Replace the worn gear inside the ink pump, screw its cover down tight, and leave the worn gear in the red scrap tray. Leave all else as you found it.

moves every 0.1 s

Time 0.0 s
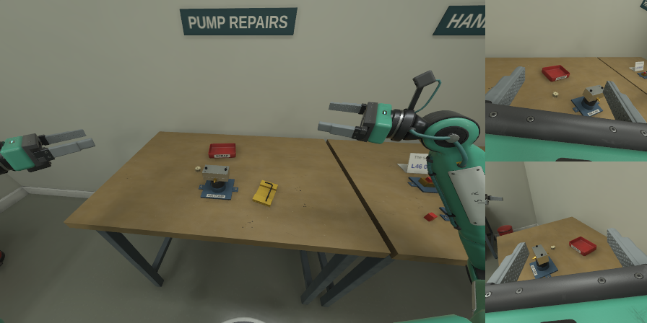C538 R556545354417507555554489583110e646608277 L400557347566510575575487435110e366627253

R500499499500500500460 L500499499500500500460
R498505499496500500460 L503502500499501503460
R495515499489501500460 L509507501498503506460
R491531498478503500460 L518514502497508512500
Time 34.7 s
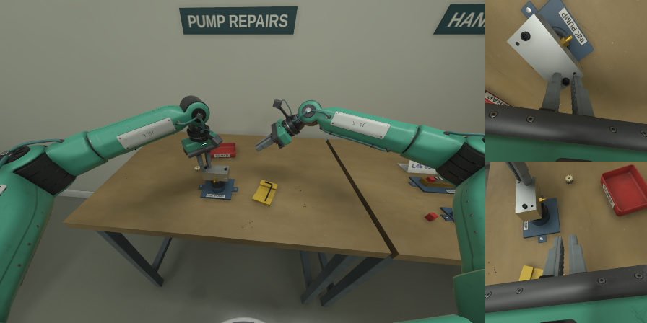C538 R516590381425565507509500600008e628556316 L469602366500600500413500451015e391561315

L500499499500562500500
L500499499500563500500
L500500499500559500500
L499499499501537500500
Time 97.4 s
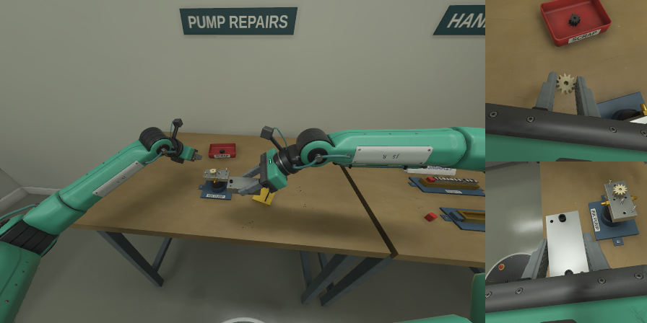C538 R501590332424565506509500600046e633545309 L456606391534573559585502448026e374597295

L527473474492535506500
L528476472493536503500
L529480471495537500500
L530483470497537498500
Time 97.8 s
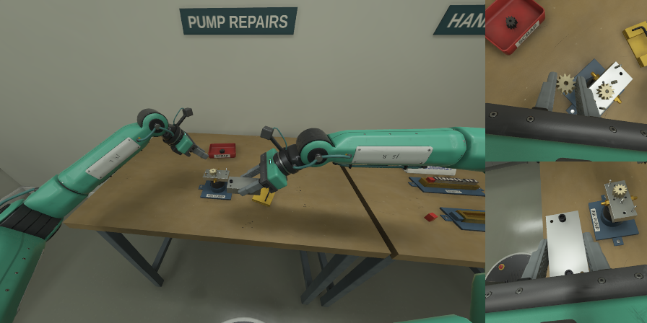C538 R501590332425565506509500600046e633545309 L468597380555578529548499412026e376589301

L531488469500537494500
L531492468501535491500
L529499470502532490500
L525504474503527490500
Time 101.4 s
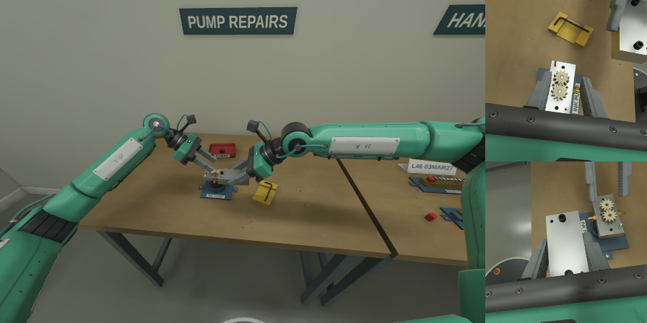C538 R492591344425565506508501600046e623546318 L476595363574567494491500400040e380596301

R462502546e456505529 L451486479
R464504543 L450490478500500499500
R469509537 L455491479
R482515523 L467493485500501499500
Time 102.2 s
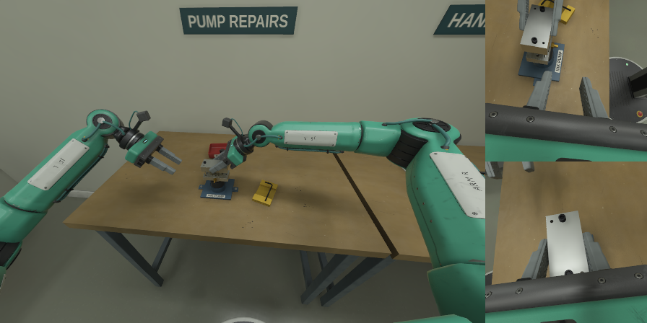C538 R475599364424565506509500600046e604552330 L450589353575566493490500400040e364594285

R501499499
hold
hold
R502498499 L502499499
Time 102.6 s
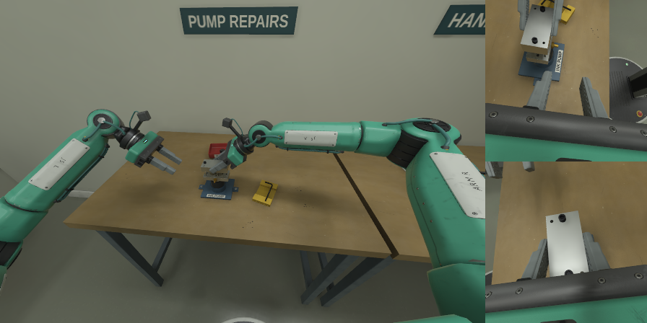C538 R475599365424565506509500600046e604552330 L450589353575566493490500400040e364594285

hold
L502499499
R501499499
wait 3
R501500499
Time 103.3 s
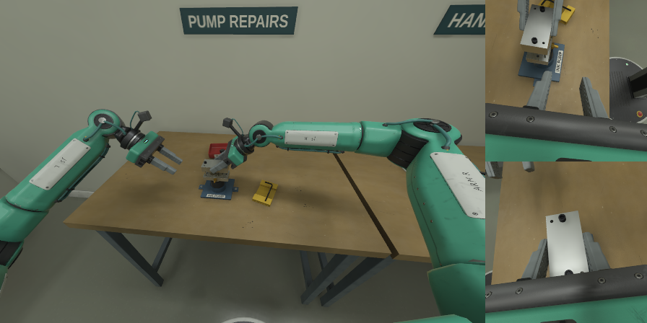C538 R476599365424565506509500600046e605552330 L450589353575566493490500400040e364594286

R501502498
R501503498
R500503499
R500503499
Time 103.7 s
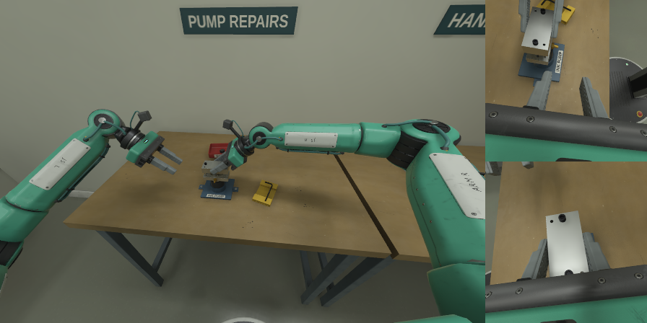C538 R476600365424565506509500600046e605553330 L450589353575566493490500400040e364594286

R501503499
hold
hold
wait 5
R501497499
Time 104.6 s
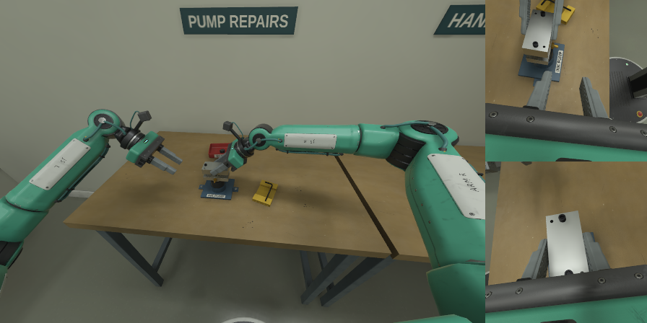C538 R476601365424565506509501600046e605554330 L450589353575566493490500400040e364594286

hold
R501498499
hold
R501501499
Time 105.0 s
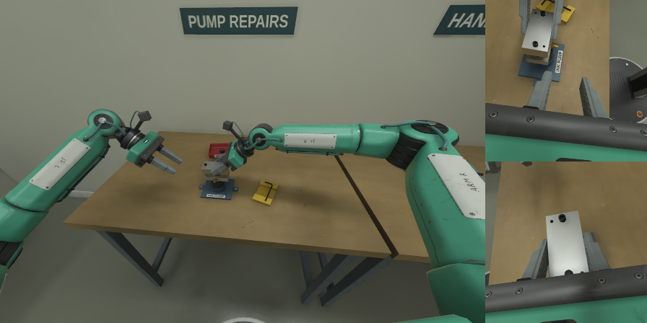C538 R476601365424565506509500600046e605554330 L450589353575566493490500400040e364594286

R501503499
R501505499
R501505499
R501506499
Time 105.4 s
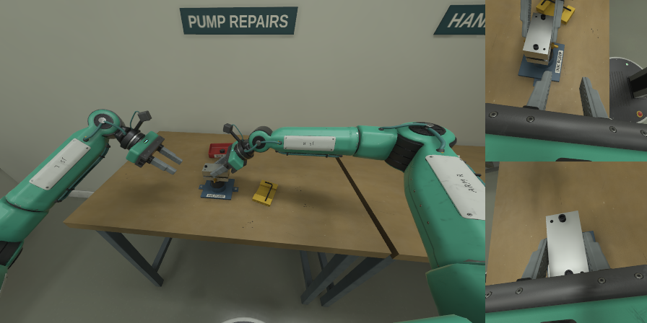C538 R476604365424565506509500600046e605555330 L450589353575566493490500400040e364594286

R501506499
R501504499
hold
hold
R501500499500500499518
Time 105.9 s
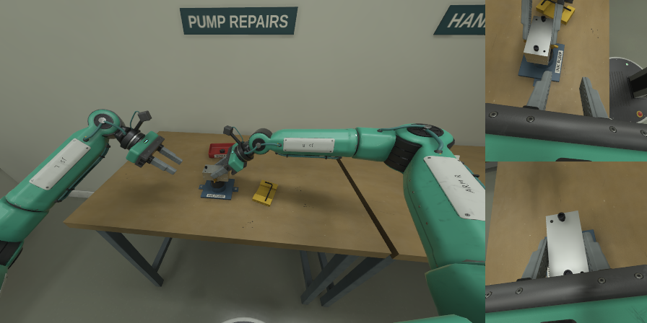C538 R476605365424565507509500600046e605556330 L450589353575566493490500400040e364594286

hold
R501500499500500500500
hold
hold
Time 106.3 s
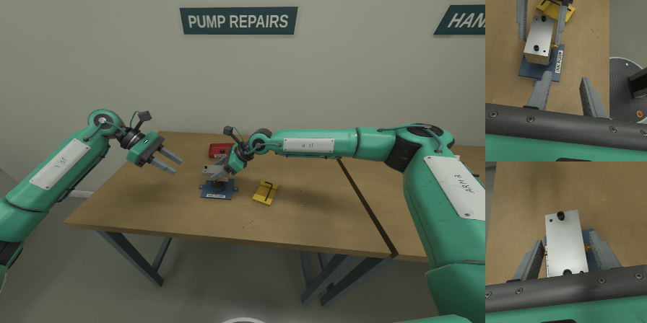C538 R476606365425565506509500600064e604556330 L450589353575566493490500400040e364594286

hold
R504486498 L505499500493493503478
R507472498 L509498502485486507500
R511459499e509482494 L515497503478478511500
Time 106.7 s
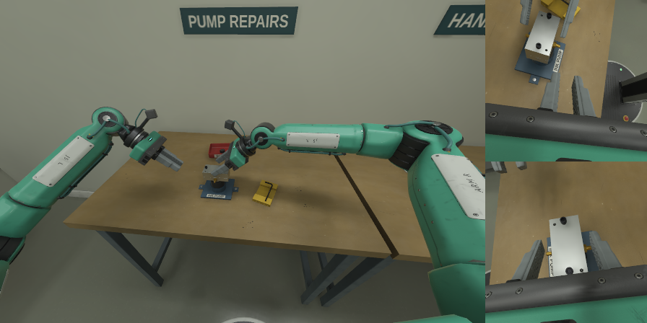C538 R477598364425565506509500600064e606554329 L453589354572570493504486401018e365592287

R514455500 L518497504474471513500
R525458507 L520498505472466514500
R538471514 L520499505472464515500
R549488522500500500500 L521501506473463515500
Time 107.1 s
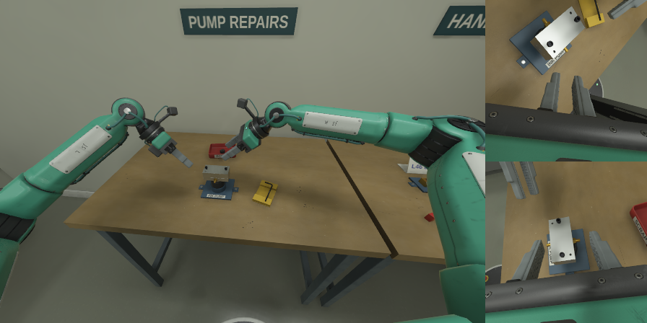C538 R490584369425565507509500600064e614549325 L461589356558581494553457427018e369584296

R555503524 L521502505475461515500
R555510524e527516484 L520504505477460514500
R552511522 L519504505479459514500
R539509517 L519505505481458514500
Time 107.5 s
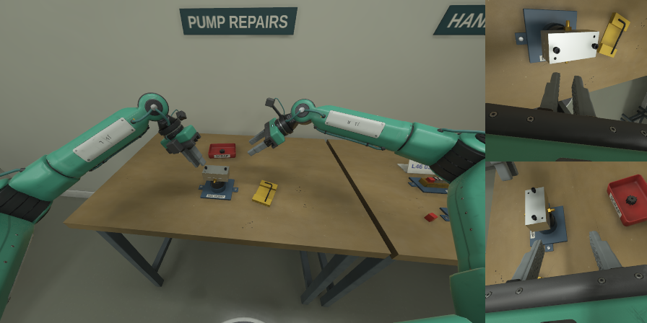C538 R511588379425565506509500600064e625555318 L469591358543590496589457485018e376576304

R526507511 L519505505483457514500
R512502505 L518505505485456514500
R504500501 L518504505487456513500
L518504504489455513500
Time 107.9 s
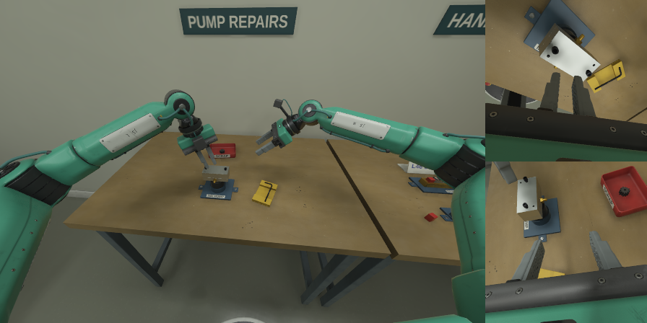C538 R516590381425565506509500600064e628558316 L476594361525597498585479549018e386568312

L518504504491454513500
L518504505493454513500
L518503505495455512500
L516503504497459511500
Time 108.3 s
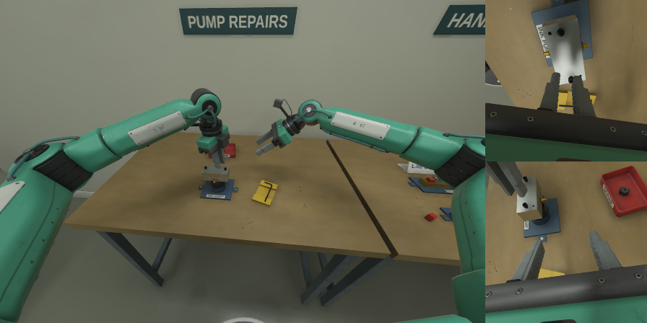C538 R516590381425565506509500600064e628557316 L484596363508600500539497592018e398562319

L513502503499466509500
L508501502500477506500
L504500501500487503500
L501500499500495501500
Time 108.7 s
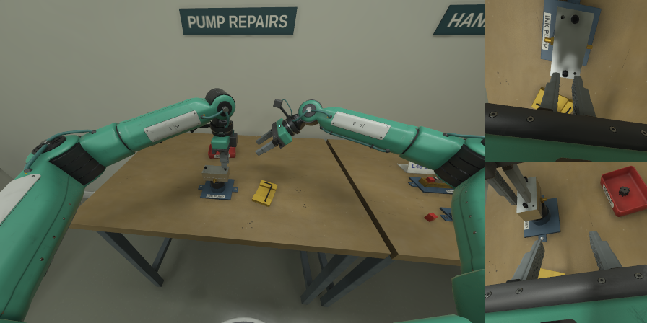C538 R516590381425565506509500600064e628557316 L487596364499600500511500599018e406559322

hold
hold
L499499499
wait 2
R498499498 L498499499
L497499499
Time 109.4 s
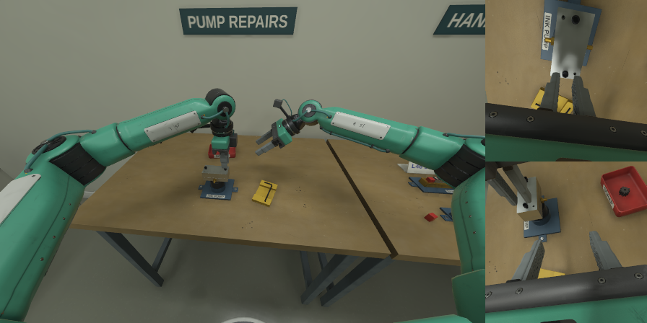C538 R516590381425565506509500600064e628557316 L487596364499600500511500599018e406559322

R498499499
hold
hold
hold
L500505498
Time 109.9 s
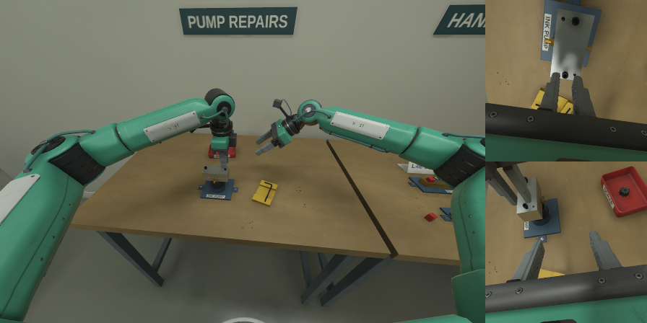C538 R516590381425565506509500600064e627557316 L487596364500600500511500599018e405559321

L500511498
L499514498
L499510499
L500505499
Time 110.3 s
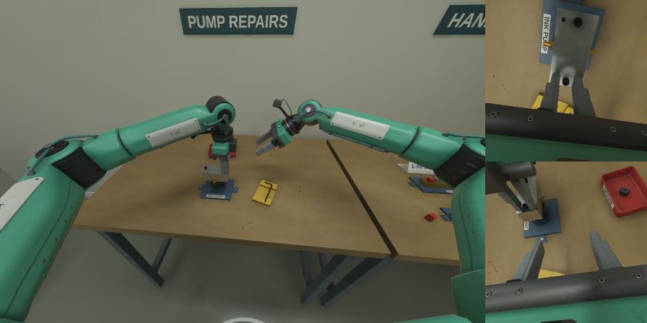C538 R516590381425565506509500600064e627557316 L487602364499600500511500599018e405561321

hold
hold
hold
L499499498500525500482
L499499498500550500500
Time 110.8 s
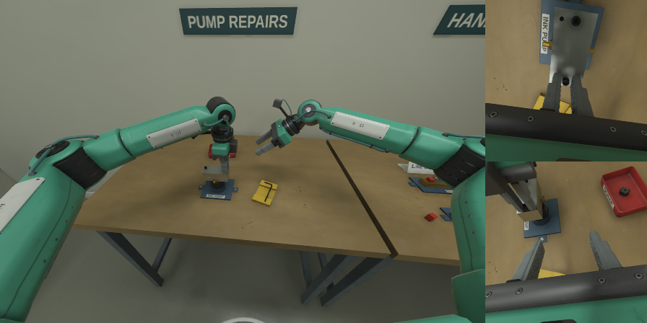C538 R516590381425565506509500600064e627557316 L487602364499600500523500597009e405562321

L499499499500561500500
L499499499500562500500
L499499499501562500500
L499499499501563500500
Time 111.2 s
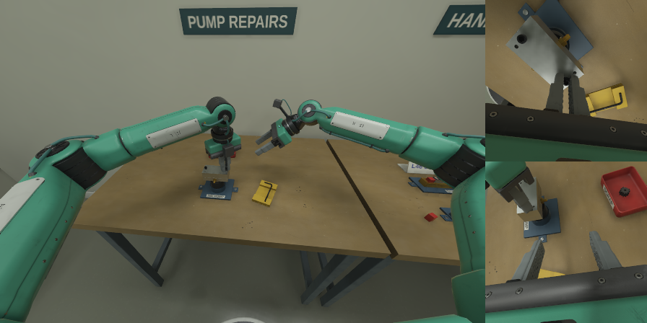C538 R516590381425565506509500600064e627557316 L487602364500600500590500544008e405562321

L499499499500562500500
L499499499500562500500
L499499499500562500500
L499499499501562500500
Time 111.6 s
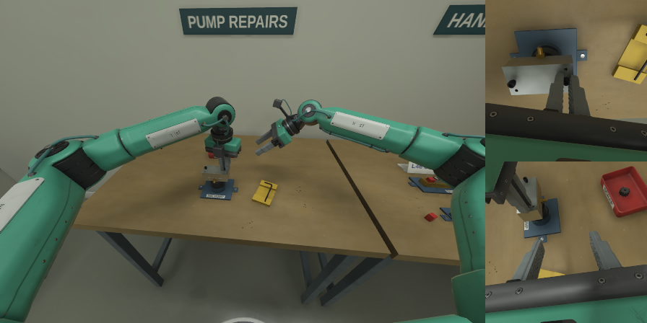C538 R516590381425565506509500600064e627557316 L487602364500600500591500458008e405562321

L499499499501563500500
L499499499500563500500
L499499499500562500500
L500499499500562500500
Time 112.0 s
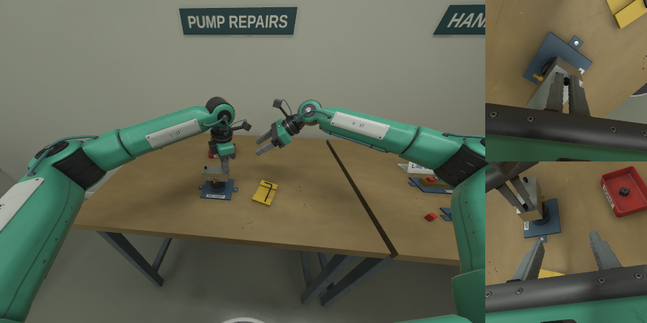C538 R516590381425565506509500600064e627557316 L487602364500600500523500403008e405562321

L500499499500563500500
L500499499501562500500
L500499499501562500500
L499499498500562500500
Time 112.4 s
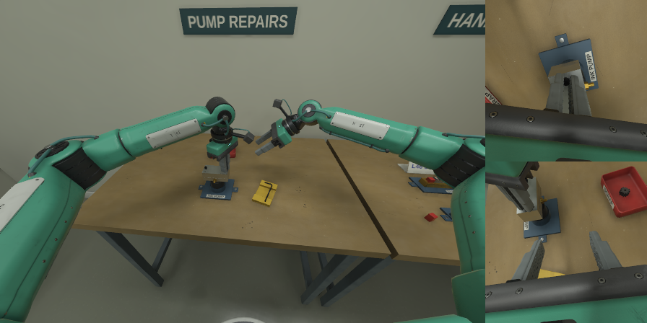C538 R516590381425565506509500600064e627557316 L487602364500600500439500421008e405562321

L499500498500563500500
L499500498500563500500
R499499498 L499500498500562500500
L499500498500562500500
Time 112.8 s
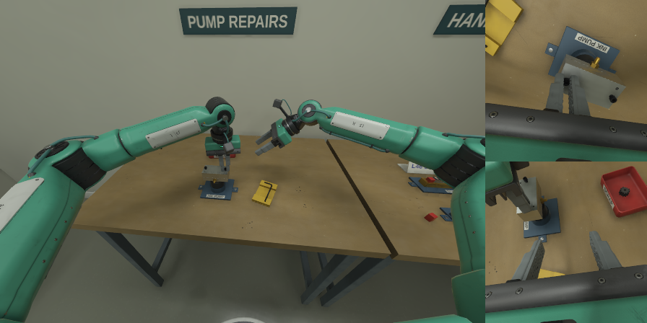C538 R516590381425565506509500600064e627557316 L487602364500600500400500499008e405562321

L499500498500563500500
L499500498501559500500
L499500498501537500500
L499500498500514501500
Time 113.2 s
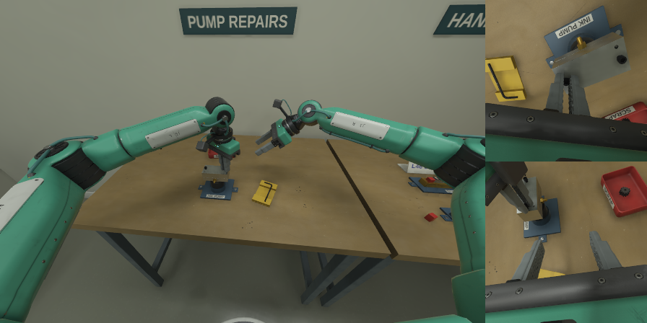C538 R516590381425565506509500600064e627557316 L487602364500600501427500568008e405562321

hold
hold
L499499498500476500510
L499499498500452500507
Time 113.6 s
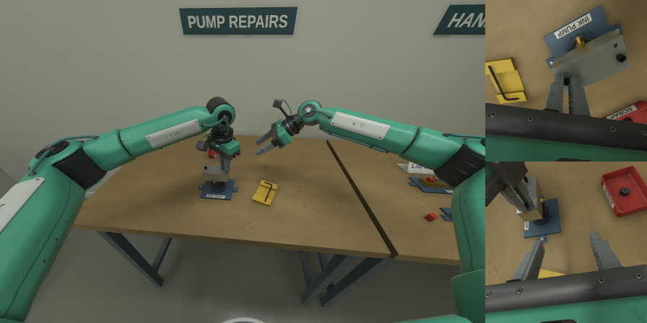C538 R516590381425565506509500600064e627557316 L487602364500600500421499562017e405562321

L499499499500440499500
L499499499500439499500
L499500499500439500500
L499499499499439500500
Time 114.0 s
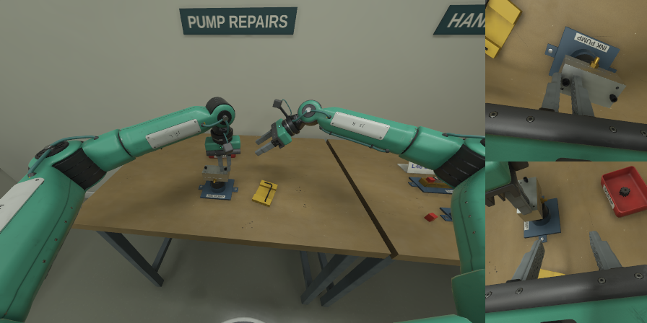C538 R516590381425565506509500600064e627557316 L487602364500600501402500480015e405562321

L499499499500439499500
L499499499500439499500
L499499499500439500500
L499499499500440500500
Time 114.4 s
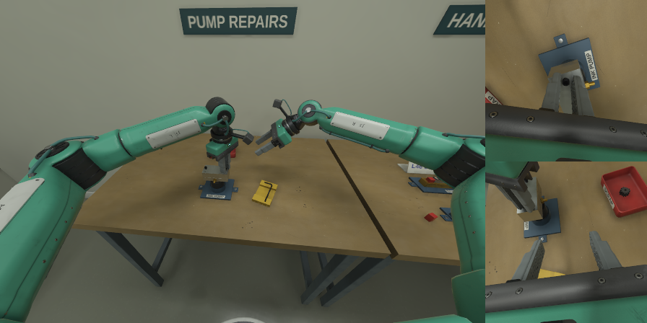C538 R516590381425565506509500600064e628557316 L487602364500600500453500412015e405562321

L500499499500440500500
L499499499500439499500
L499499499500439499500
L499499499500440500500
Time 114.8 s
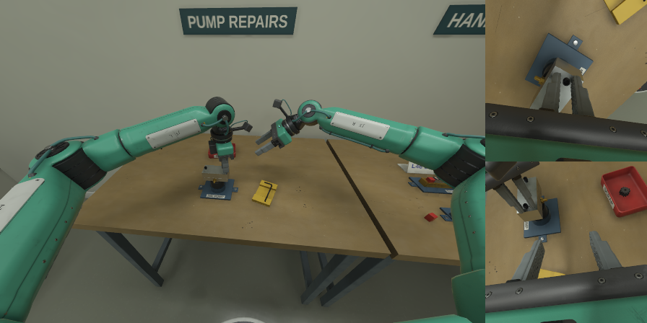C538 R516590381425565506509500600064e627557316 L487602364500600500537500407015e405562321

L500499498500439500500
L500499499500439500500
L499499499500440500500
L499499499500440500500
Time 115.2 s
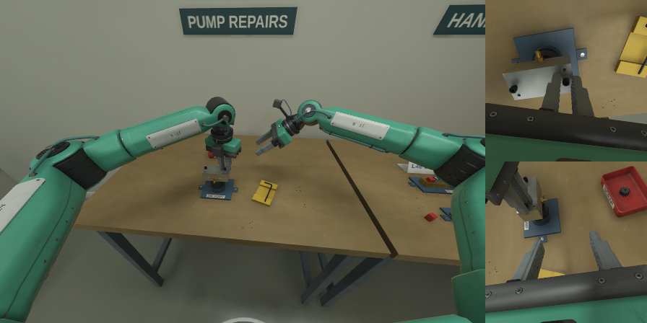C538 R516590381425565506509500600064e627557316 L487602364500600500595501468015e405562321

L499499499500439500500
L499499499500439499500
L499499499500439499500
L499499498500439500500
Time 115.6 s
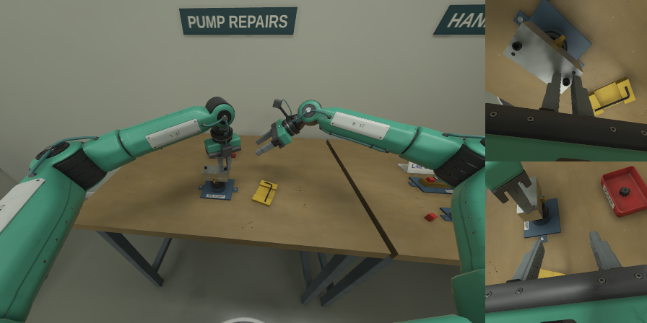C538 R516590381425565506509500600064e627557316 L487602364500600500586500552015e405563321

L499499499500439500500
L500499499500444500500
L499499499500464500500
hold
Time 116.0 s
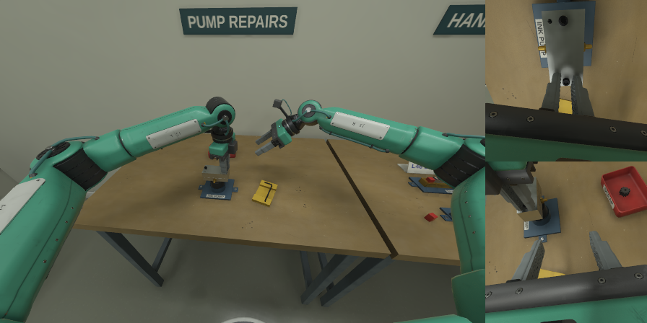C538 R516590381425565506509500600064e627557316 L487602364500600501528500596015e405563321

L499499499500498500500
hold
L500499499500504500485
L500499499500525500500
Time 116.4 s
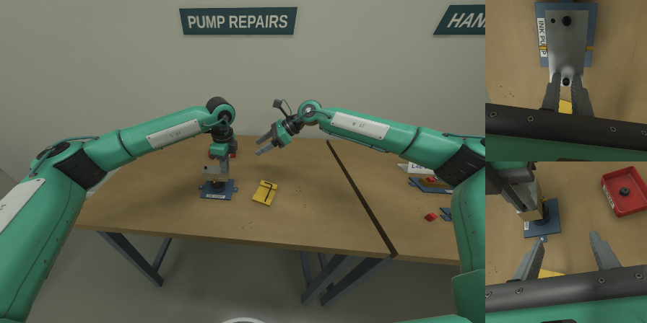C538 R516590381425565506509500600064e627557316 L487602364499600500528500596012e405563321

L499499499500548500500
L499499499500560500500
L499499499500562500500
L499499499500562500500
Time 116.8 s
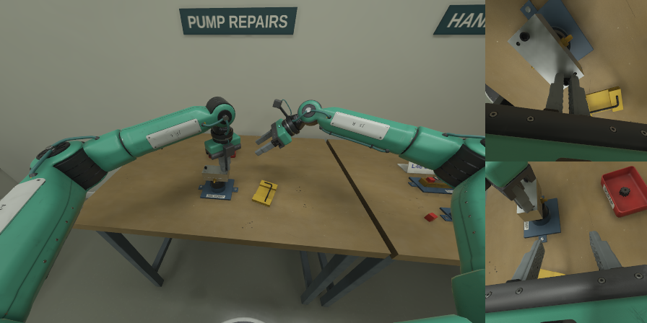C538 R516590381425565506509500600064e627557316 L487602364500600500587500550008e405562321

L499499499501562500500
L499499499501562500500
L499499499500562500500
L499499499500563500500
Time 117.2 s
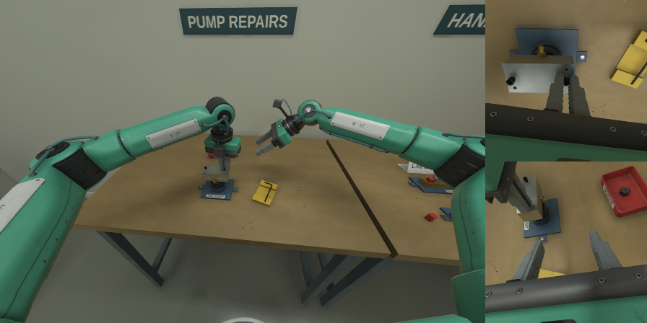C538 R516590381425565506509500600064e627557316 L487602364500600500593500464008e405562321

L500499499501563500500
L500499499501563500500
L499499499500562500500
L499499499500562500500
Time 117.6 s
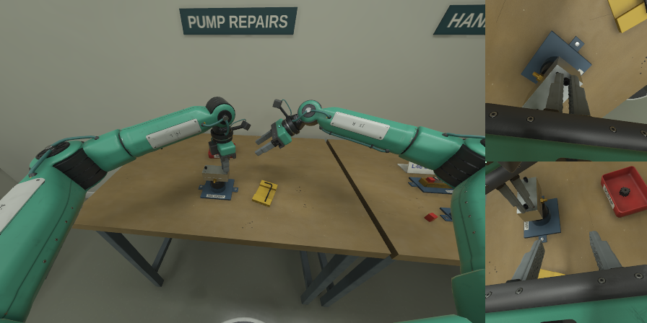C538 R516590381425565506509500600064e627557316 L487602364500600500529500404008e405562321

L499499499501562500500
L499499499501563500500
L499499499500563500500
L499499499500562501500
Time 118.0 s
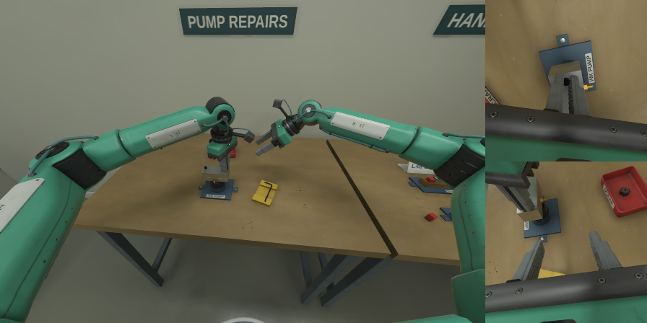C538 R516590381425565506509500600064e627557316 L487602364500600500443500418008e405562321

L500499499501562500500
L500499499501562500500
L499499499500563500500
L499499499500562500500
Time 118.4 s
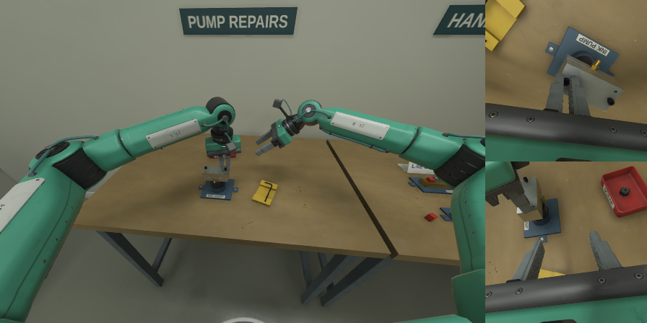C538 R516590381425565506509500600064e627557316 L487602364500600500400500493008e405562321

L499499499500562500500
L499499499501563500500
L499499499501558500500
L499499499501537500500
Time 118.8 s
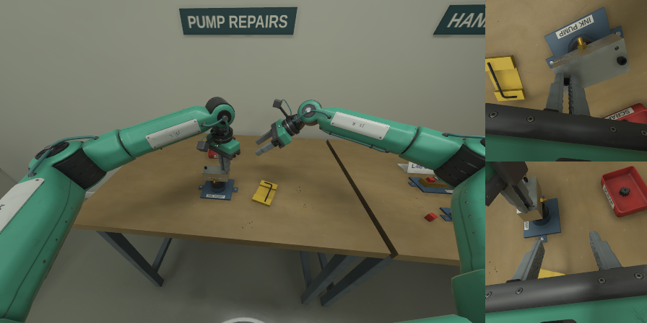C538 R516590381425565506509500600064e627557316 L487602364500600500430500572008e405562321

L499499499500515501500
hold
hold
L499499499500475500510
